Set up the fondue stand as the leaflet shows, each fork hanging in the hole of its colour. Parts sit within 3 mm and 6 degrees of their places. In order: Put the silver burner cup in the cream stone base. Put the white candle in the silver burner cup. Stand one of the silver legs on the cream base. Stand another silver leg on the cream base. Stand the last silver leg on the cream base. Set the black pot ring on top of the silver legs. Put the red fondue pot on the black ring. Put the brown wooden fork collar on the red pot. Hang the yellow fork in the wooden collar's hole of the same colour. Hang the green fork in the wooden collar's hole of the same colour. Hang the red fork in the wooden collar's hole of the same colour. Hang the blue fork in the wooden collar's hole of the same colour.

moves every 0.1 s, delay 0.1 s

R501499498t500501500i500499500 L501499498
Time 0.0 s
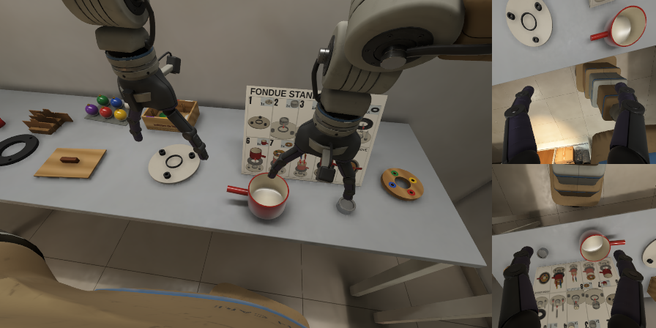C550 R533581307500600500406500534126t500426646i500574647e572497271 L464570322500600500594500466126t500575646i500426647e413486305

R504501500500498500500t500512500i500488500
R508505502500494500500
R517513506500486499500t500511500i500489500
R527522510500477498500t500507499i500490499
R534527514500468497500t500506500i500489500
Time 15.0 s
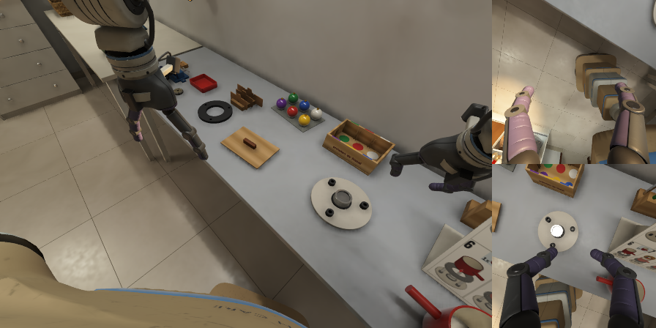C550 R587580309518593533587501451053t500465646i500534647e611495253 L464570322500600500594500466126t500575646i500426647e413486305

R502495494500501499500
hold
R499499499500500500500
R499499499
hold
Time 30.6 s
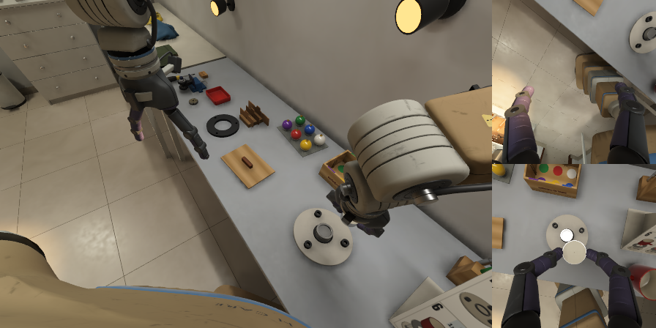C550 R560604300529593524564500423033t500476646i500525646e583513277 L464570323500600500594500466126t500575646i500426647e412495312

R503510507e496498500
R506522513e492501502
R508533518e491510505
R507542519e493525508
R506549516501500501500e495538509
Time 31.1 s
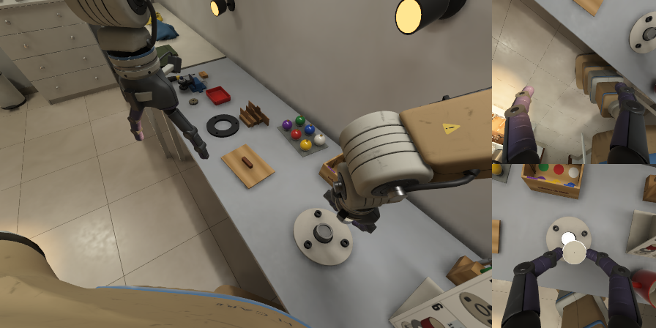C550 R561611305529593524564499423033t500476646i500525646e580515278 L464570323500600500594500466126t500575646i500426647e412495312

R505554511e498549508
R504553507e502552504 Le501501501
R502551503e505555500
R501545501e503549497
R501532499e502535496
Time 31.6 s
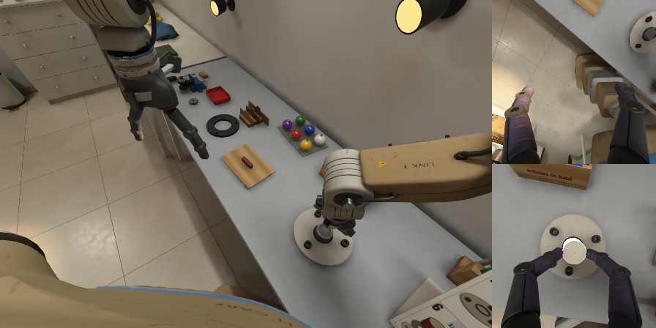C550 R564640312529593523564499423033t500476646i500525646e579538281 L464570323500600500594500466126t500575646i500426647e412495312

R501518498e501521497
R500507498e504512497
R500504498e502509498
Re501504499
R501500498
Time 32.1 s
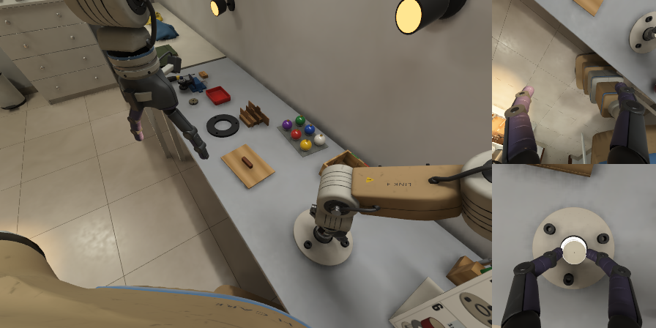C550 R564650312529593524564500423033t500476646i500525646e580549279 L464570323500600500594500466126t500575646i500426647e412495312

hold
hold
R500499499t500508498
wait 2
R501501499
R501503499
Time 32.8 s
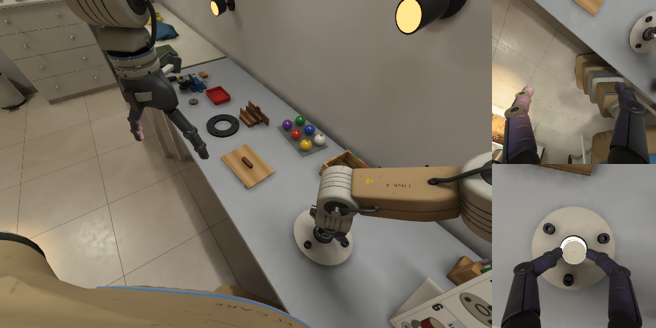C550 R564650312529593524564500423033t500475646i500525646e580550279 L464570323500600500594500466126t500575646i500426647e412495312

R501505500
R500505499
R500504499501500501500
R500503499
hold
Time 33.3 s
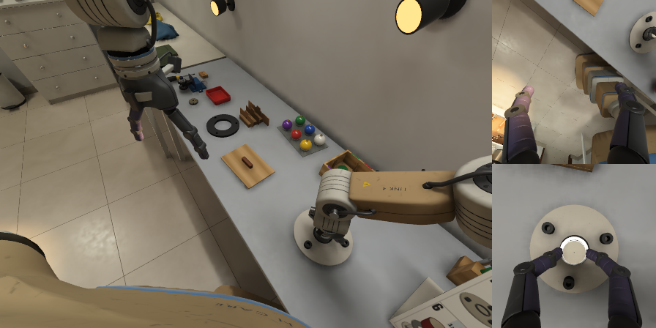C550 R564653313528593525564501423033t500475646i500525646e580551279 L464570323500600500594500466126t500575646i500426647e412495312

hold
hold
R501500499t500505499i500493498
R501501499t500501500i500499500
R501501498t500498500i500502500
Rt500496500i500505501
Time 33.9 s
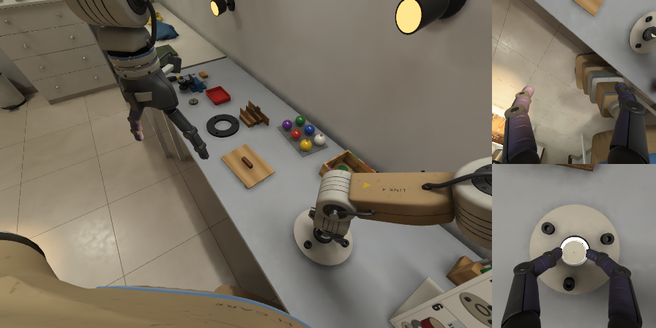C550 R564654313528593525564501423033t500475646i500525646e580552279 L464570323500600500594500466126t500575646i500426647e412495312

R500501498500500500500t500492500i500509501
Rt500492500i500510501
Rt500495500i500511501
Rt500499500i500510501
Ri500503500
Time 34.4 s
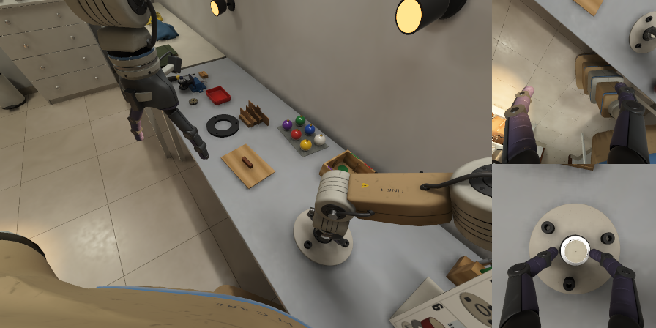C550 R564654313528593524564501423052t500466646i500534647e579552279 L464570323500600500594500466126t500575646i500426647e412495312

R501496498i500498500
R501489498
R501478499501503501500t500511500i500490500
R500464499502509503500i500488500
R500451499503516505500t500501500i500495500
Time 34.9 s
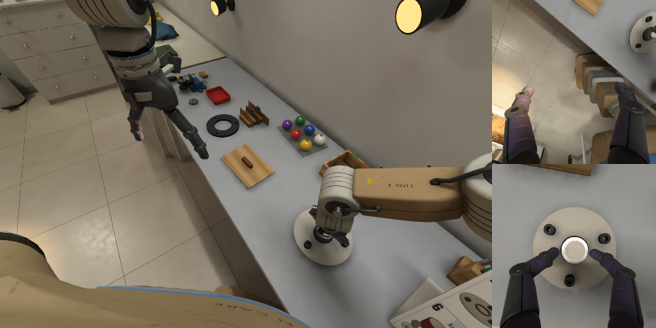C550 R564649313528593525562502422043t500471646i500531647e581550279 L464570323500600500594500466126t500575646i500426647e412495312

R501440500505523506500t500504498i500492498e507455503
R501436499506528507500t500503500i500496500e500440501 Le503500501
R501432499507532508500t500505499i500496499e498431496
R505437497507534509500t500506499i500493499e502438490
R515448495507536509500t500501500i500499500e511452486
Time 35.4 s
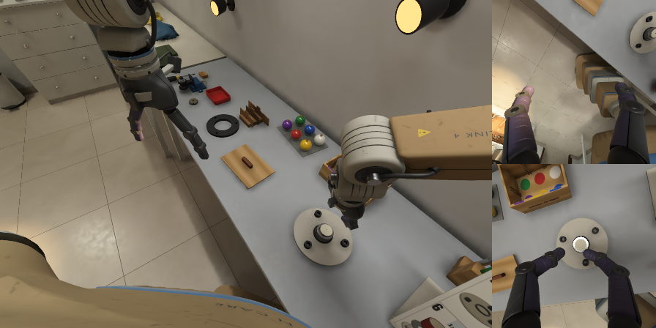C550 R564618313527594523520518404028t500478646i500522646e584525279 L464570323500600500594500466126t500575646i500426647e412495312

R529464492507537509500t500502500i500497500e522465483
R547479489507540510500t500498501i500502501e537479480
R558492486507541510500e549494477
R561498485507541509500e551503475
R562499484508541508500e549506471
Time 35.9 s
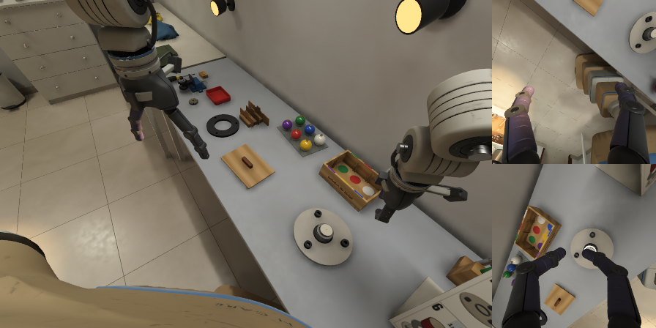C550 R584605308524595517451527417026t500479646i500521646e599508269 L464570323500600500594500466126t500575646i500426647e412495312

R561499484508541508500
R560498485507541507500
R559498485507541507500
R560499485507542506500
R560499485507542506500
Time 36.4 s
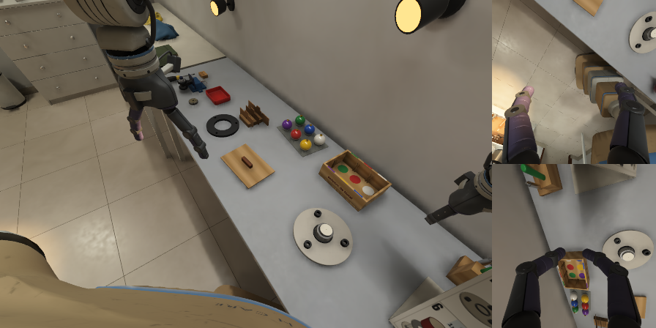C550 R616605300522597513406524478026t500478646i500521646e622512252 L464569323500600500594500466126t500575646i500426647e412495312

R560499485506541506500
R562499484506542505500
R563499485506542504500
R562498485506540504500
R558502486505538503500
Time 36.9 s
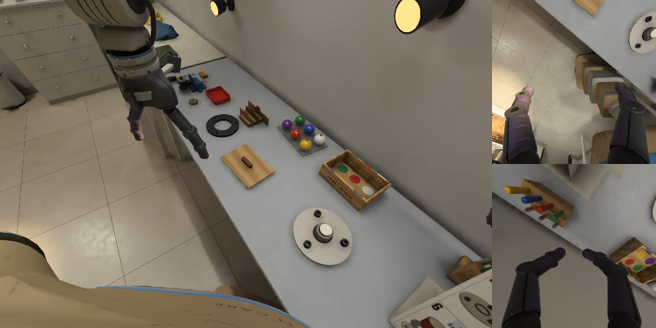C550 R648605293519598508415513551026t500478646i500521646e633518238 L464569323500600500594500466126t500575646i500426647e411495312

R550510488505536503500
R538524491505535502500
R520541495504533501500
R507552498503529501500
R500553500503523501500
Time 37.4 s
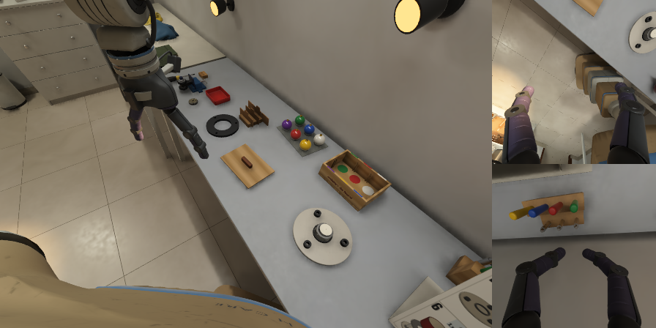C550 R668618288517598503462503593026t500478646i500521646e634528239 L464569323500600500594500466126t500575646i500426647e411495313

R498544501503517500500e492528516
R497527501502509500500
R496512500
R497506499
R498502499
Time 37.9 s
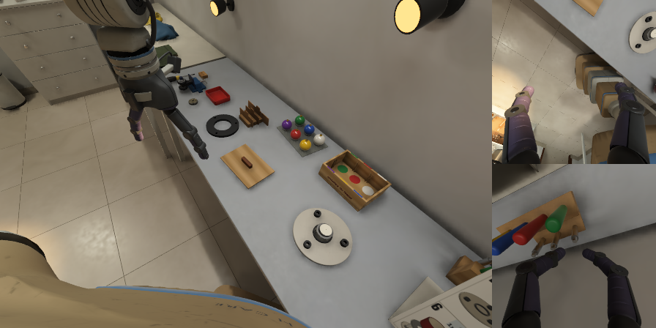C550 R668635288517599503483500599026t500478646i500521646e631540245 L464570323500600500594500466126t500575646i500426647e411495312

R498500499
R498499500
hold
hold
hold
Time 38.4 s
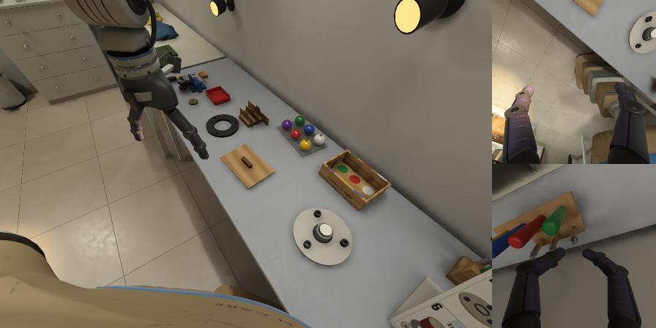C550 R668636288517599503482500598026t500478646i500521646e631541245 L464570323500600500594500466126t500575646i500426647e411495312

hold
hold
R497498499
R496497499
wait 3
R499505498500501499500
R499512498
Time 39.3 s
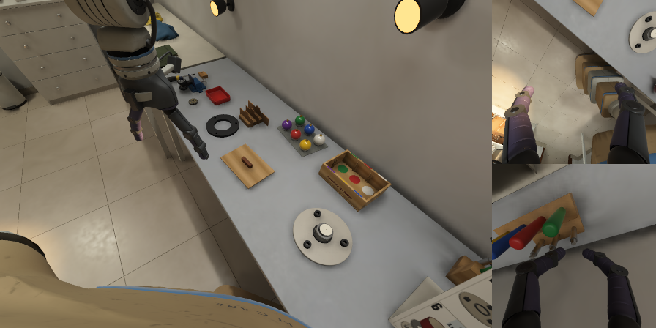C550 R668636288517599503482500598026t500478646i500521646e631541245 L464570323500600500594500466126t500575646i500426647e411495312

R499520498
R499523499t500505500i500495500
R499520499
R498512499t500505500
R498505499t500505500i500495500
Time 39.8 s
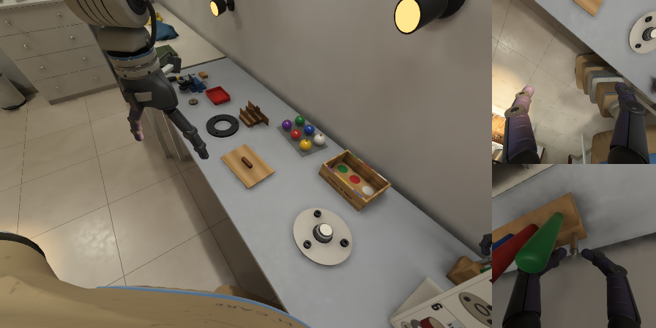C550 R668645288517598502483501599023t500480646i500520646e628548248 L464570323500600500594500466126t500575646i500426647e411495312

R499501498t500505500i500495500
Rt500505500
Rt500501500i500499500
Rt500506497i500490496
R498499499t500512494i500481491
R498498499t500516492i500476488
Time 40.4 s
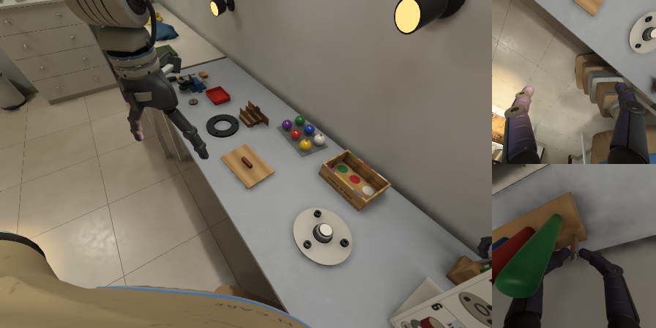C550 R668648288517598503483500599012t500486646i500515647e627550248 L464570323500600500594500466126t500575646i500426647e411495312

R498491499t500515493
R499483498
R499469498500498500500
R498457499500497500500
R498448498500495500500
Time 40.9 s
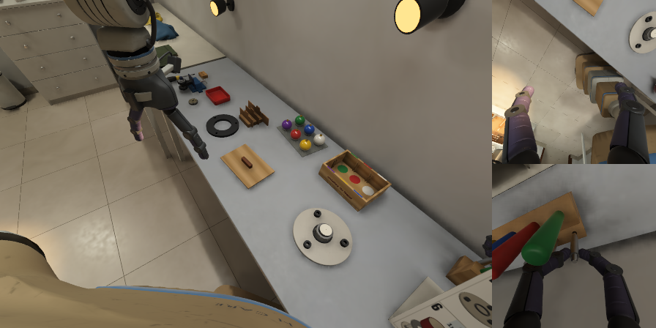C550 R668642288517598503482500598009t500488645i500513646e630545246 L464570323500600500594500466126t500575646i500426647e411495312

R496444500500493500500
R489451506500492500500e501471496
R480462514500491500500e496475505
R469479524499490500500e489487519
R460494532499490500500
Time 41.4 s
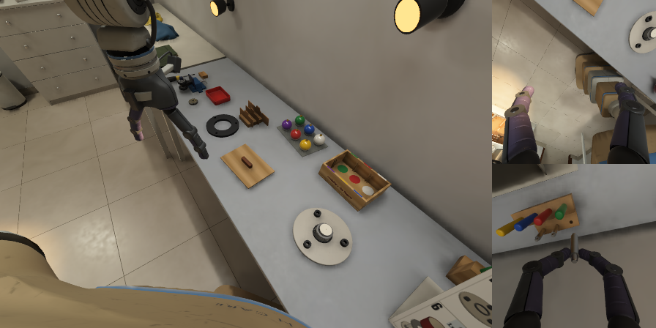C550 R666619290517598506472500596009t500488645i500513646e633529240 L464570323500600500594500466126t500575646i500426647e411495313

R456503536500490500500
R455506536500489500500
R456505534500489500500
R455505532500489500500
R452506530500489500500
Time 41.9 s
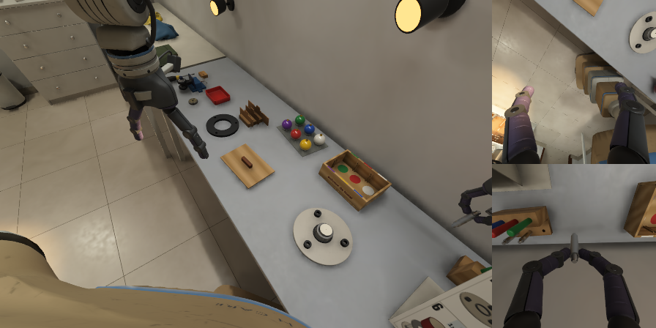C550 R643619309516598508452501588009t500488645i500513646e625529254 L464569323500600500594500466126t500575646i500426647e411495312

R450506528501489501500
R448506523501488501500e475503523
R448505519500488500500
R445506516500488500500
R445507512500489500500
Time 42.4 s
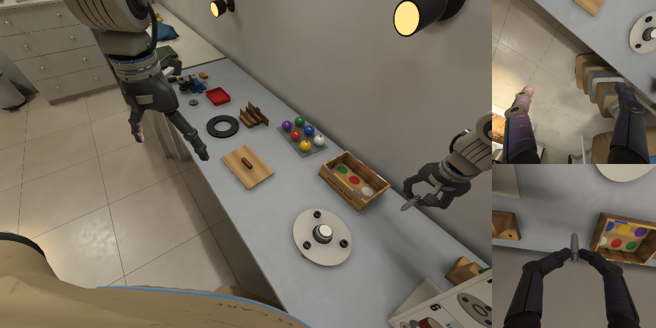C550 R618624324514598511435500576009t500488645i500513646e612533266 L464571323500600500594500466126t500575646i500426647e412496313

R445505508501490500500
R444505504501490500500
R444506501500490501500e473502515
R443506501500490501500e470504514
R445506500500491500500e468507513
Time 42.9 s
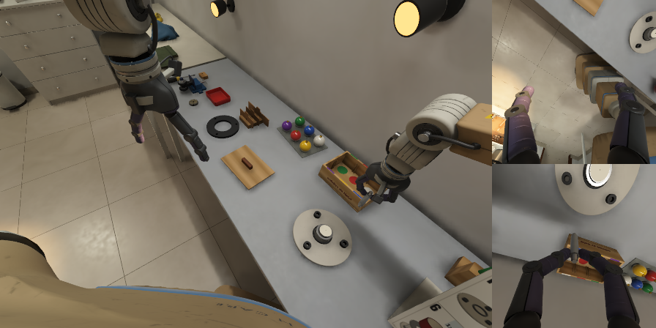C550 R589628328512598514422500563009t500488645i500513646e600535274 L464571323500600500594500466126t500575646i500426647e412496312

R446508500500492500500e465508511
R456518499500493501500
R470524500500494501500
R484522499
R496514499501498500500
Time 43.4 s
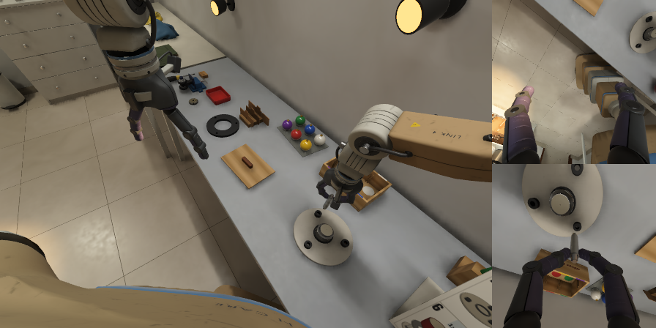C550 R565635329509598515414500551009t500488645i500513646e585540279 L464570323500600500594500466126t500575646i500426647e412495312

R501507498
R501503498
R501501498
hold
hold
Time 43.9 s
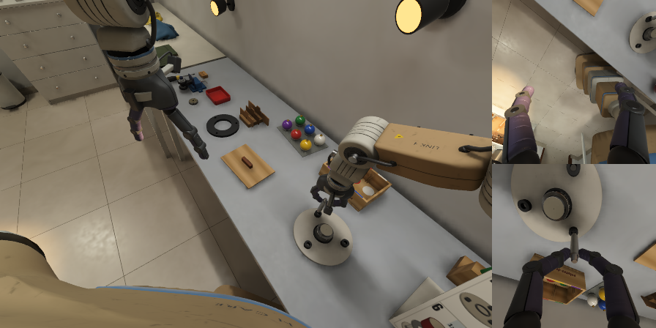C550 R563640329509598516413500550009t500488645i500513646e583543279 L464570323500600500594500466126t500575646i500426647e412495312

hold
hold
hold
R502499498
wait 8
R501499498
R502501498
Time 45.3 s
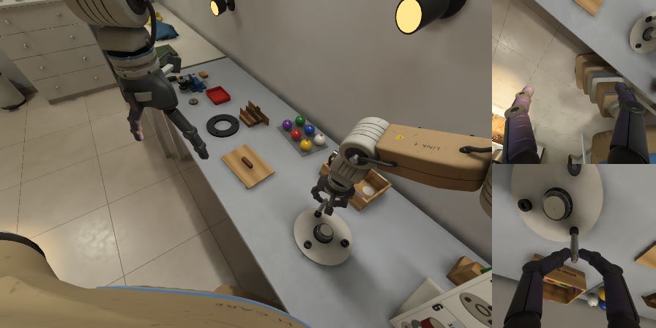C550 R564640329509598516413500550009t500488645i500513646e583544279 L464570323500600500594500466126t500575646i500426647e412495312

R502503499
R502504499
R501504499
R501504498
R501504498
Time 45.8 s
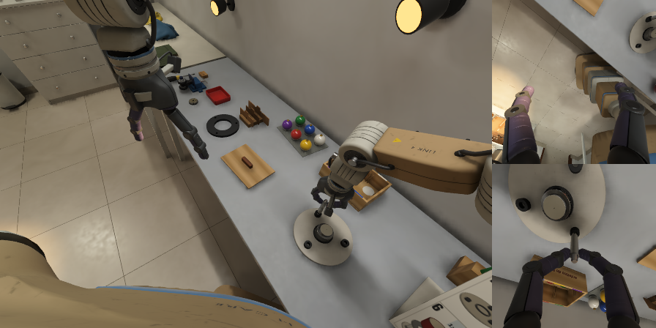C550 R564643330509598516413500550009t500488645i500513646e583545279 L464570323500600500594500466126t500575646i500426647e412495312

R501504498
R500504498
R500503498
hold
hold
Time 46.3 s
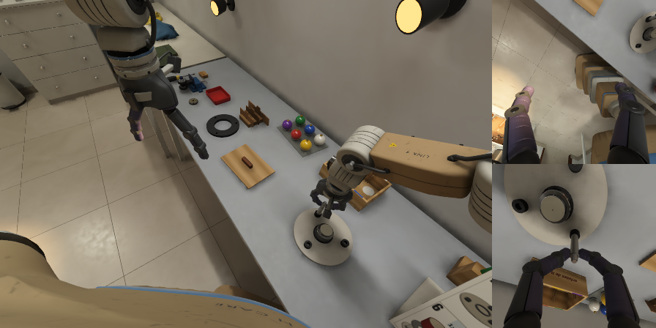C550 R564645329509598516413500550009t500488645i500513646e582547279 L464570323500600500594500466126t500575646i500426647e412495312

R501499498t500514494i500478490
R501500498t500507498i500489496
R501502498t500499500i500501500
Rt500498500i500502500
Rt500496500i500504500
Rt500493500i500507500
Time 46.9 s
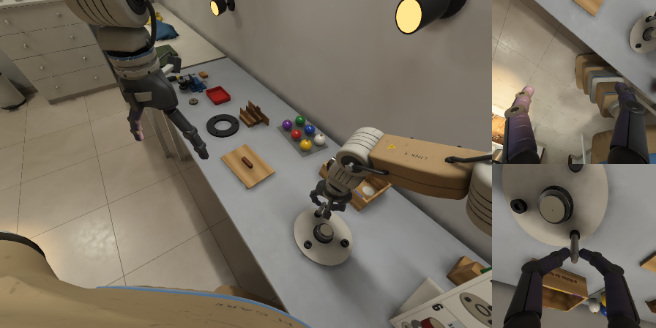C550 R564646330509598516413500550012t500486646i500515646e582548279 L464570323500600500594500466126t500575646i500426647e412495312

Rt500492500i500507500
Rt500495500i500504500
hold
R500495498
R500489498
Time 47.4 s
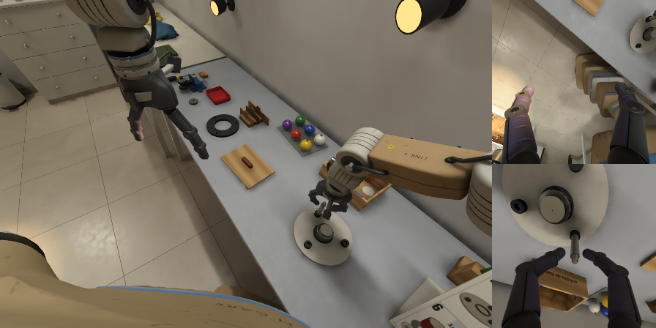C550 R564646329509598516413500550027t500478646i500521646e582548279 L464570323500600500594500466126t500575646i500426647e412495312

R501478499
R502465499500501501500
R507452498500504501500
R515445496499507501500
R528446495499510500500e521464494
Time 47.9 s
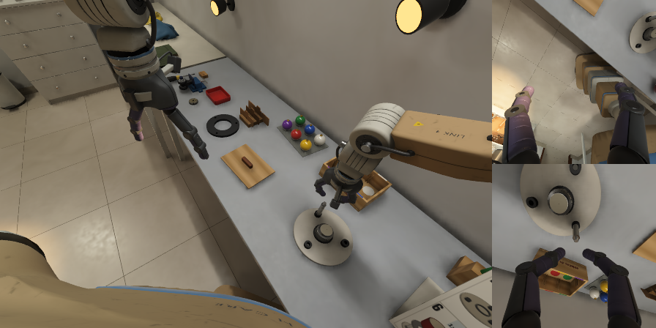C550 R566630329509598516415499553027t500478646i500521646e587539279 L464570323500600500594500466126t500575646i500426647e412495312

R543453493499511500500e527466489
R555466492499512501500e529472486
R561480491499511501500e530483484
R564489491499511500500
R566495489499511500500
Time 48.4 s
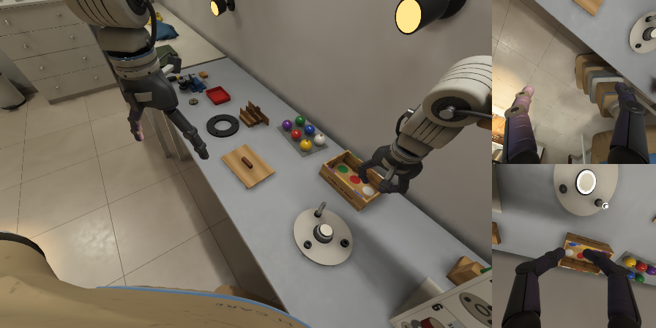C550 R591612326510599513427499568027t500478646i500521646e602524272 L464570323500600500594500466126t500575646i500426647e412495312

R565498486499511500500
R564499482500512500500
R563499478500512500500
R561499474500512499500
R559499469500512499500e522500478
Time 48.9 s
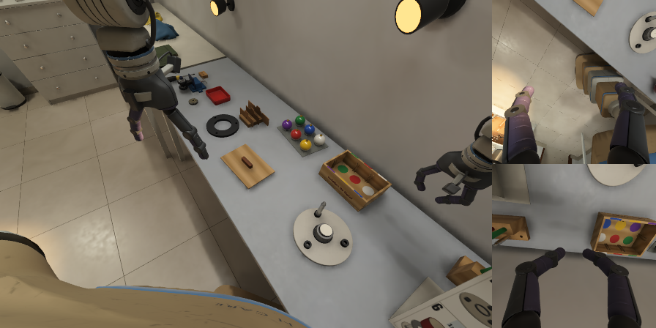C550 R624612318512599509443499582027t500478646i500521646e617524262 L464570323500600500594500466126t500575646i500426647e412495312

R556499465500511499500
R553499461500511499500
R551499458500511499500
R548501457500511500500
R548506455500510500500
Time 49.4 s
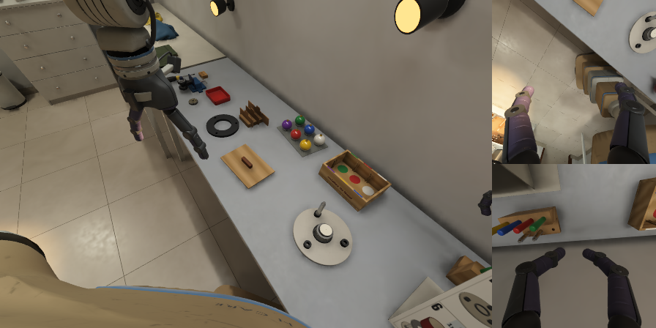C550 R650612302514599507459500591027t500478646i500521646e629524247 L464570323500600500594500466126t500575646i500426647e411495312

R544514457500510499500
R540525460499511499500
R533535467500511499500
R521542479500509498500
R510538488500506498500
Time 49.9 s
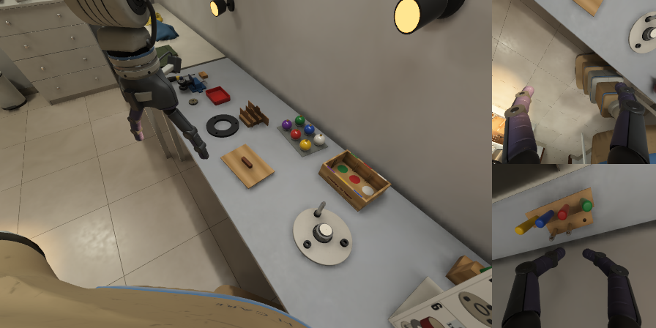C550 R674625280515599504479500598027t500478646i500521646e636532236 L464570323500600500594500466126t500575646i500426647e411495313

R501525496500503499500
R498513499
R498505500
R498502499
R498500499
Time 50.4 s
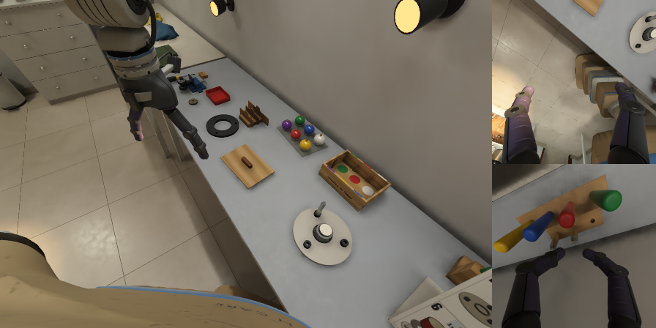C550 R675636278516599503483500598027t500478646i500521646e635540237 L464570323500600500594500466126t500575646i500426647e411495312

R498499499
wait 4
R498498499
R496498500
hold
hold
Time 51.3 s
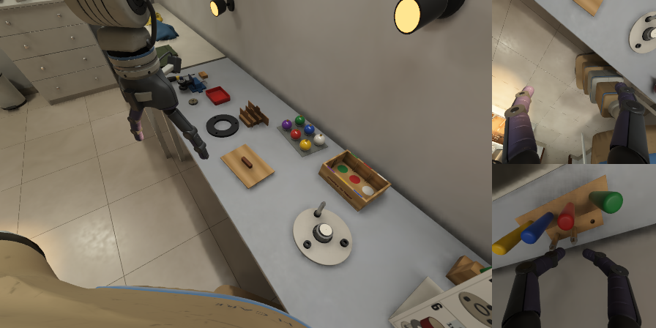C550 R675636278517599503482500598027t500478646i500521646e635540237 L464570323500600500594500466126t500575646i500426647e411495313

R499499499
R499504498501501499500
R499511498
R499519498
R498523499t500505500i500496500
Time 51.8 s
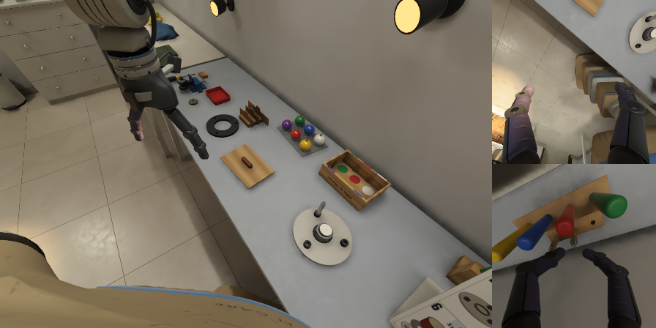C550 R675639278517598503483500599027t500478646i500521646e635542237 L464570323500600500594500466126t500575646i500426647e411495313

R498519499
R498512500i500496500
R499505499t500505500i500496500
R499501499i500496500
Rt500505500i500496500
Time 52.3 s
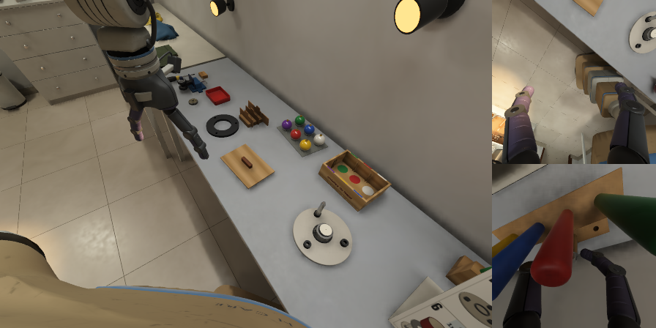C550 R675648278517598503483500599017t500483646i500517646e632548240 L464570323500600500594500466126t500575646i500426647e411495312

Rt500505500i500496500
R498498499t500502499i500497499
Rt500507497i500488495
R498497499t500513493i500479490
R498492499t500515493i500477489
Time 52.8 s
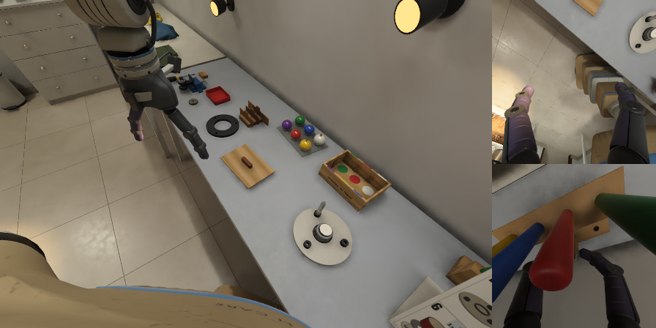C550 R675648278517598503483500599011t500487646i500515646e632549240 L464570323500600500594500466126t500575646i500426647e411495313

R499485499t500516493
R499478501500500501500t500515493
R498472504500499502500
R496463513499496504500
R491458521498492506500
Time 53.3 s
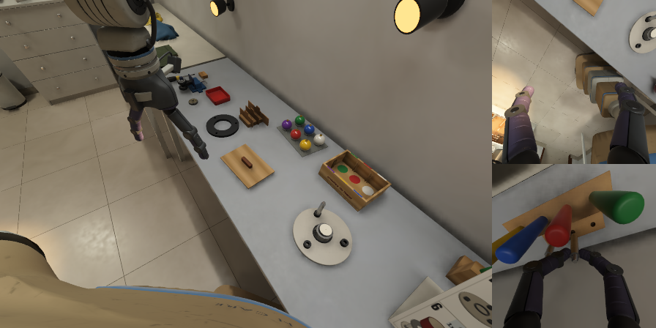C550 R675640279516599503483499598009t500488645i500514646e634544239 L464570323500600500594500466126t500575646i500426647e411495313

R482459529498487506500
R473463532498483506500
R463469533498481505500
R457476531498480504500
R451484526498480504500
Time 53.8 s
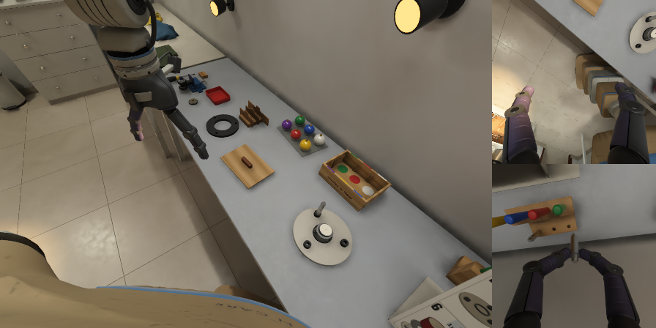C550 R665622294505600503459499591009t500488645i500514646e626535252 L464570323500600500594500466126t500575646i500426647e411495312

R448489522498480503500
R446494516499481502500
R444498512499482501500e496490504
R442501508500484501500e495491504
R442503504500485500500e495496505
